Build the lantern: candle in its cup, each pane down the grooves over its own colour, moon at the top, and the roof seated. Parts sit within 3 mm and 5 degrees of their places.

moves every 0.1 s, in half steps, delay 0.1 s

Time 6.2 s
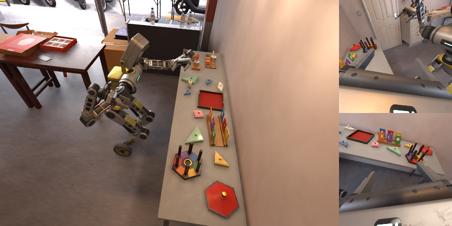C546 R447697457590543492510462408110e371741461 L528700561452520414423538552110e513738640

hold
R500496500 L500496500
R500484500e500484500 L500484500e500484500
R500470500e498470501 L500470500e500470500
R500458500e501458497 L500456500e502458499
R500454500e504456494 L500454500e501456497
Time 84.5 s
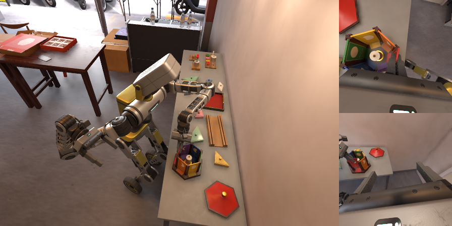C546 R447667348581543460476462411110e378711380 L525734393489588454403500523003e572683478

L501534502502500499513
hold
L500504500
hold
L500494500
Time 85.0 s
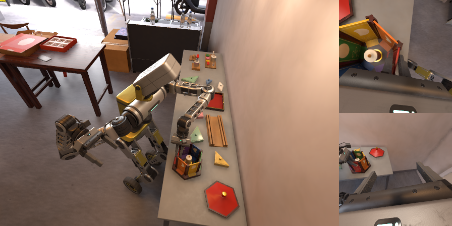C546 R448667348581543460476462411110e378711380 L525741393489588455403500523016e572686477

L502466499
L502438499
L500424500
L498428501e493458504
L500454500
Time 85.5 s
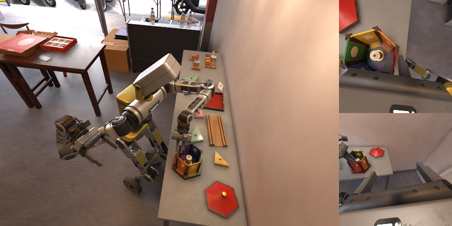C546 R448667348581543460476462411110e378711380 L525726393489588455403500523016e571678478

hold
L500500500
hold
B500500499
B499500491
B498500477
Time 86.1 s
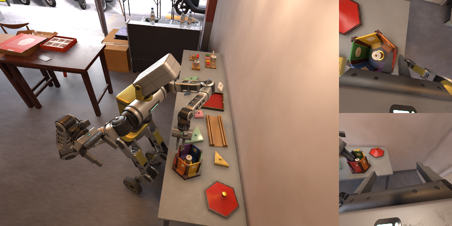C546 R447667348581543460475462411110e377711381 L525724393489589455403500524016e571677477

R498500501 L497500499 B497500461
B497500447
R498500501 B496500437
R498500501 B495500431
B495501430
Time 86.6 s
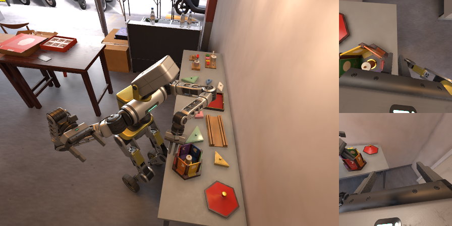C546 R426667354572543446460462416110e361711401 L509724384481589457409500540016e569677457

R498500501 B496501433
B496500440
B497500451
B498500466
B499500482
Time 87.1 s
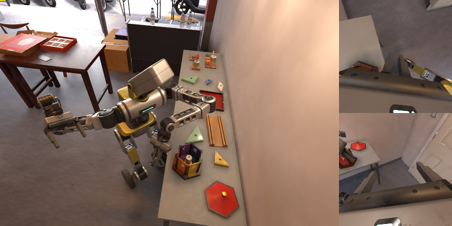C546 R400667366559543431443463427110e349711424 L489724377473589463420500559016e564677437

R503500497
R503500497 L502500499
hold
hold
hold
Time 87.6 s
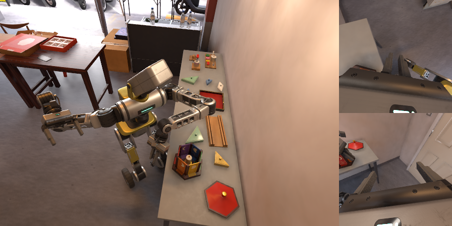C546 R399667367557543430441462428110e349710425 L488724376472589463421500561016e564677436

L541506483500488500504
L585514467500476500508
L605518460498470501500
L604516458497470500504
L602516460499470498500
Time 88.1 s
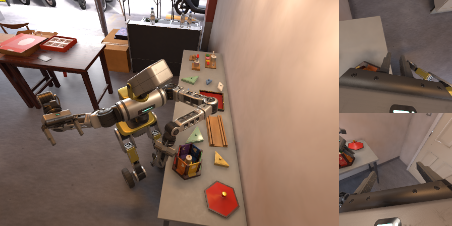C546 R399667367557543430441462428110e349710425 L505727370478588458411500547028e571680442

L602516460499470498504
L602516460497470500500
L602516460497470500504
L602516462500470500500e508508509
L601516461500470500504e504504505
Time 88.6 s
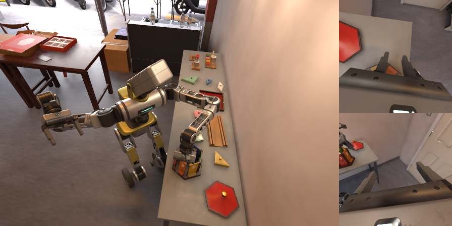C546 R399667367557543430441462428110e349710425 L532731359490588453402500521036e575684447

L602514460497470500500
L604516461497470500504
L602516462499470498500
L601516461499470498504
L601516461497470500500
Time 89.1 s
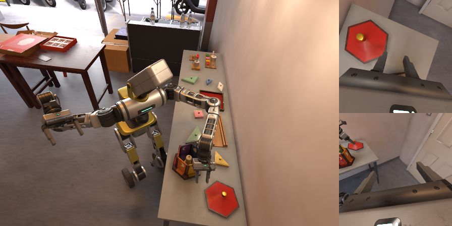C546 R399667367557543430441462428110e349710425 L559735349504587451400500493048e574687445

L602516462497470500504
L602516462499470498500
L593514465499472498500
L557508477499482498500
L521502490
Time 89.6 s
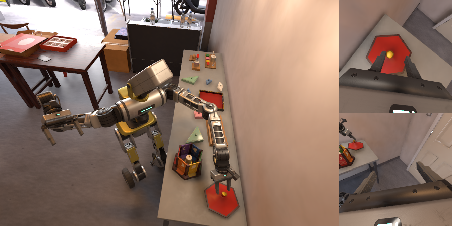C546 R399667367557543430441462428110e349710425 L585740339517587453406500467052e567691436

L500498497
hold
hold
hold
L500530500498500501500
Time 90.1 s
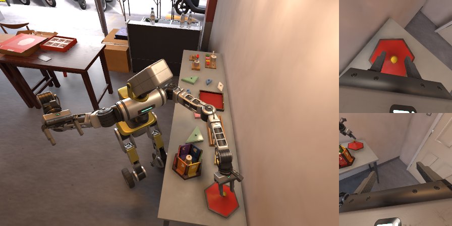C546 R399667367557543430441462428110e349710425 L586740339518586453406501466052e567691436

L500558500498500501490
L498560501
L497538500
L499518498
L500508500
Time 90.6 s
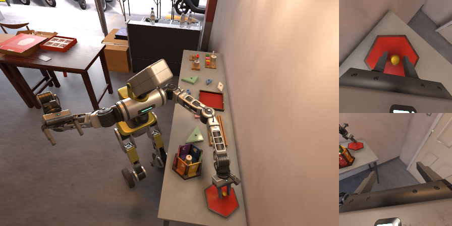C546 R399667367557543430441462428110e349710425 L586751339517586452406500466042e567696436

hold
L501500502500500500460
L501500502500500500460
L500500500500500500475
hold
L500496500
L500478500
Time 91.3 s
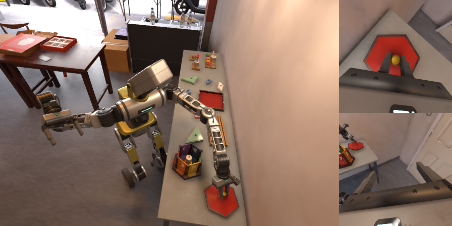C546 R399667367557543430441462428110e349710425 L586751339517586452406500466025e567697436

L500456500
L500444500
L500440500
L498424501500502500500
L494404502500504500500
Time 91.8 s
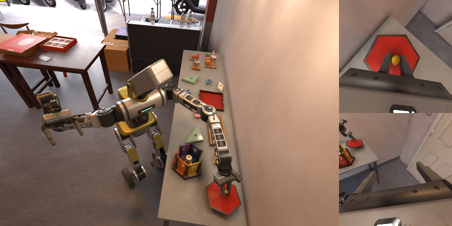C546 R399667367557543430441462428110e349710425 L586739339517586453406500466025e568690437

L486398512500506500500
L478402524500506500500
L466416540500508500500
L453432553500510500500
L444456567500512500500e536468564
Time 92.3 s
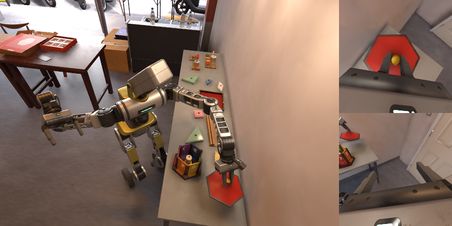C546 R399667367557543430441462428110e349710425 L580715345514586452404500472025e572678445

L436474573500512500500
L432494580501512502500
L432502580501514502500
L432508580501514502500
L430510578501512502500
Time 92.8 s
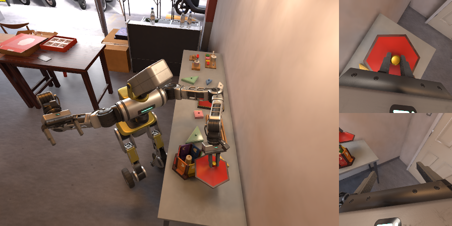C546 R399667367557543430441462428110e349710425 L563710365509586450401501484025e580675462

L430510578501512502500
L430510578500512500500e512496548
L430510578500512500500e511494546
L436508573501512502500
L461506547501508502500
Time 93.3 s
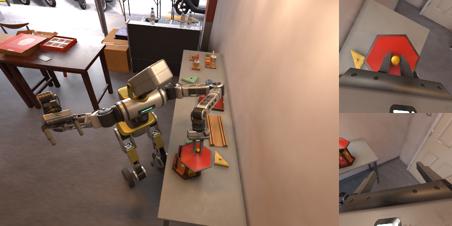C546 R399667367557543430441462428110e349710425 L545713386504586449400501494025e584674474

L486504517
hold
hold
L499508498
L497518497498500501500
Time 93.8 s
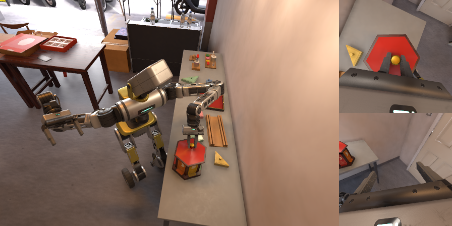C546 R399667367557543430441462428110e349710425 L542713390502586450400500497025e584675475

L499520498
L500516500
L500512500
L500510500
L500506500
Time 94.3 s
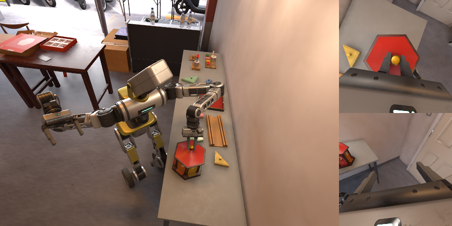C546 R399667367557543430441462428110e349710425 L541718390501586449400500497025e585677475

hold
hold
L500500500500500500517
hold
hold
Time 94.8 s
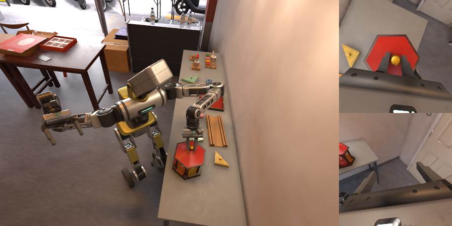C546 R399667367557543430441462428110e349710425 L541718390502586449400500497042e585677475

hold
L500484503
L499454508
L499430517500500500513
L498422523
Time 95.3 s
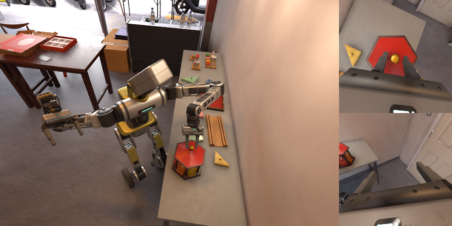C546 R399667367557543430441462428110e349710425 L541710391502586449400500497047e584674476

L499422533500500500540e492466525
L498422544500500500535
L499440538
L498472520
hold
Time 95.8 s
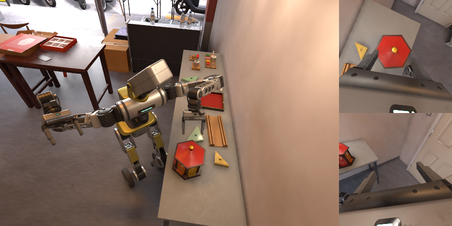C546 R399667367557543430441462428110e349711425 L541694400502586449400500497090e583668482

hold
hold
hold
hold
hold
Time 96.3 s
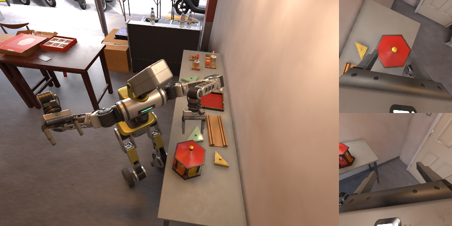C546 R399667367557543430441462428110e349710425 L541694400502586449400500497090e583668482

hold
hold
hold
hold
hold
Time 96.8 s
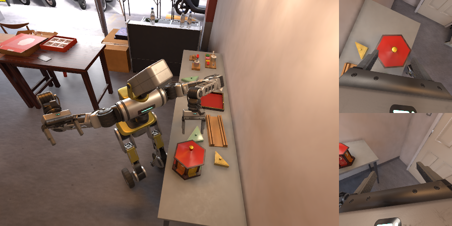C546 R399667367557543430441462428110e349710425 L541694400502586449400500497090e583668482

done
